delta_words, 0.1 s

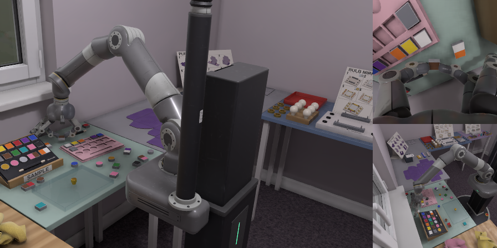R -504 722 1490, -11 98 15, -95 -6 -30, 19, tips 0 -24 158, 30 118 163, 0 18 161, -30 118 163. Base. Camera 756, 3 39 92, 100 -7 0

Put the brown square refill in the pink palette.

R right 23 up 4 near 12 cw 15 close 3t500501499i500501499m500498499r500503497 B500500500
